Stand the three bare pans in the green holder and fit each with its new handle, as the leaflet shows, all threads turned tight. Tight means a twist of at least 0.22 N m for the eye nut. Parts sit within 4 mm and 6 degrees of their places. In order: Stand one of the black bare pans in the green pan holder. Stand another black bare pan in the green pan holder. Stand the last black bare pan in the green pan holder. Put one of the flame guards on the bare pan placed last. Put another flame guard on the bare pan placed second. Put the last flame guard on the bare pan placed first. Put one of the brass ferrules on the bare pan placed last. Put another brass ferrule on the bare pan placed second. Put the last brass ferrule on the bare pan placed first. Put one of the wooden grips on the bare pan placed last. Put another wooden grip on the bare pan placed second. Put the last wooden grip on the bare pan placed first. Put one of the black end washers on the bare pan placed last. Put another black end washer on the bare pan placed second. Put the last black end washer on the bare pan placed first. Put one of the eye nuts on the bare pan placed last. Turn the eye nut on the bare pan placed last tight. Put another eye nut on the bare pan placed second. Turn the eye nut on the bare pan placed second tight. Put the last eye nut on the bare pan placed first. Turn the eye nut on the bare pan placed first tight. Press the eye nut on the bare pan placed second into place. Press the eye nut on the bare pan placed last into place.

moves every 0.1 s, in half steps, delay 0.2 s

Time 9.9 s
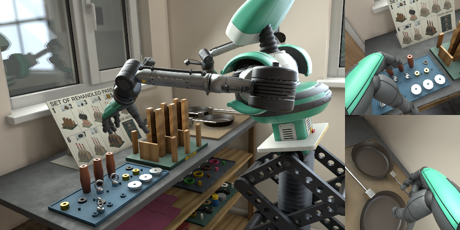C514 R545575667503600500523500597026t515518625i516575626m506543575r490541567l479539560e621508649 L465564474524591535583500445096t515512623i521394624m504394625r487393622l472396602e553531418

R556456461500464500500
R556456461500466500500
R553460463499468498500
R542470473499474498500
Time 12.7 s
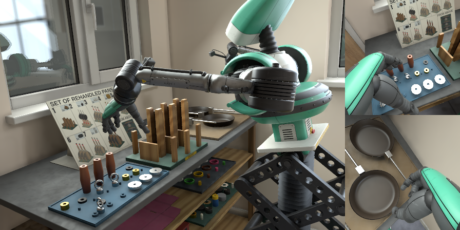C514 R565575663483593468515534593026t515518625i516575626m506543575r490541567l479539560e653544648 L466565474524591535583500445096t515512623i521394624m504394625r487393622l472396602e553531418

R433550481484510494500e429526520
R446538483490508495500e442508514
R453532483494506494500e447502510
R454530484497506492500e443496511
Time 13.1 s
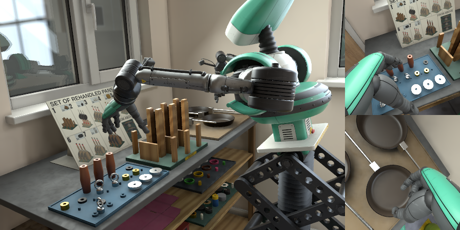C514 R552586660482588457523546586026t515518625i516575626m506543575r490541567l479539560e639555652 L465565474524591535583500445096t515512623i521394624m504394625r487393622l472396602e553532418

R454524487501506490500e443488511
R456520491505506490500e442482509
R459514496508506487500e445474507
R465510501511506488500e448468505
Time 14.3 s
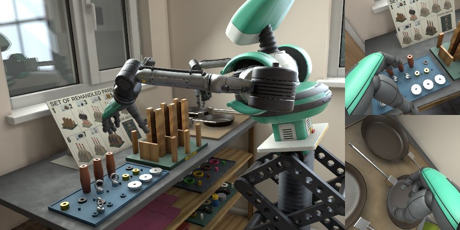C514 R533592664498598479545519587026t515518625i516575626m506543575r490541567l479539560e608539656 L466565474524591535583500445096t515512623i521394624m504394625r487393622l472396602e553531418

R500478529518508495500e484470494
R502482525514508496500e487476494
R501484521512506497500e492480495
R504488517511504498500e495482496
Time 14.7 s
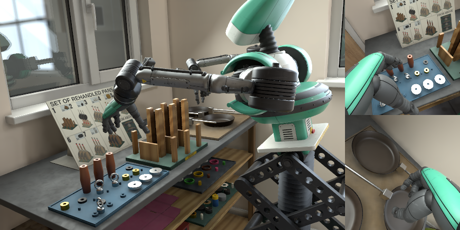C514 R533588671501600492551506586026t515518625i516575626m506543575r490541567l479539560e604532655 L466565474524591535583500445096t515512623i521394624m504394625r487393622l472396602e553531418

R502492511
R501494504
hold
hold
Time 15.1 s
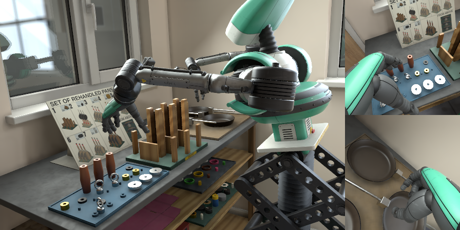C514 R533586674502600498554501584026t515518625i516575626m506543575r490541567l479539560e603528654 L465564474523591535583500445096t515512623i521394624m504394625r487393622l472396602e553531418

R496512501
R494524502502500499500
R492538503
R494544502
R497534502
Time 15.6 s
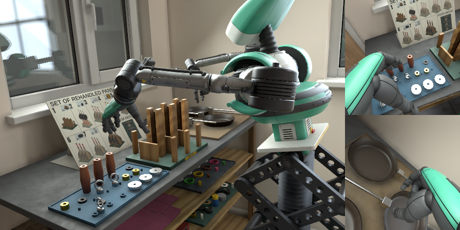C514 R532588674503600498554500584026t515518625i516575626m506543575r490541567l479539560e602529654 L466564474523591535583500445096t515512623i521394624m504394625r487393622l472396602e553531418

R498518501
R500506500
hold
hold
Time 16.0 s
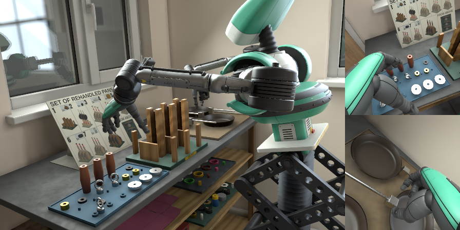C514 R531595675503600498554500584026t515518625i516575626m506543575r490541567l479539560e600532654 L465564474524591535583500445096t515512623i521394624m504394625r487393622l472396602e553531418

R501514502
R504532502
R504548502e493512500
R501552502
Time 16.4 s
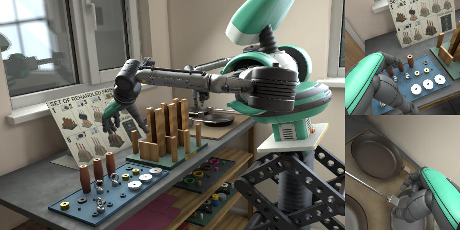C514 R531597675503600498554500584026t515518625i516575626m506543575r490541567l479539560e600533654 L465564474523591535583500445096t515512623i521394624m504394625r487393622l472396602e553531418

R500542500
R500530500
R500518500
R503512501
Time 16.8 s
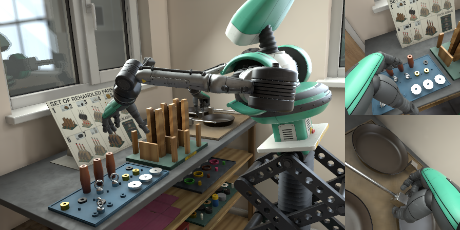C514 R532607675503600498554500584026t515518625i516575626m506543575r490541567l479539560e599536654 L465565474524591535583500445096t515512623i521394624m504394625r487393622l472396602e553532418

hold
R500500500
Rt500504500i499497500
Rt500506500i499495500
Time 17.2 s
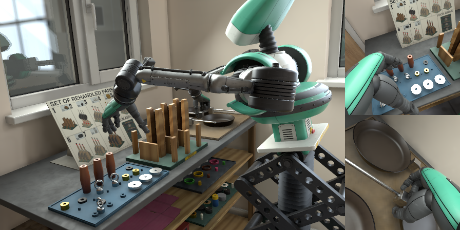C514 R532610675503600498554500584026t515518625i516575626m506543575r490541567l479539560e598537654 L465564474523591535583500445096t515512623i521394624m504394625r487393622l472396602e553532418

Rt500506500i500495500
Rt500506500i500494500
Rt500505500i500494500
Rt500505500i500494500
